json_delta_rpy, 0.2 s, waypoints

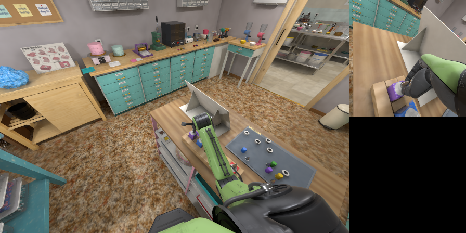R 525 -276 125, 0 0 -100, 90 -44 0, 5, tips 15 32 125, 16 60 126, 7 44 67, -10 41 59. Base. Head -17 46. Camera 127 -24 710, 67 -21 -72, -30 -95 0

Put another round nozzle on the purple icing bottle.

{"arm": {"position": {"x": 0.0, "y": -0.1, "z": 1.9}, "rotation": {"roll": 0.1, "pitch": 0.0, "yaw": -0.4}, "grip": 0.08, "thumb": {"thumb_x": 0.0, "thumb_y": -2.5, "thumb_z": 0.0}, "index": {"index_x": -0.1, "index_y": 2.5, "index_z": 0.0}, "middle": {"middle_x": -0.1, "middle_y": 0.0, "middle_z": -0.1}, "ring": {"ring_x": 0.0, "ring_y": 0.0, "ring_z": -0.1}}, "base": {"forward": 0.0, "left": 0.0, "turn_left": 0.1}}
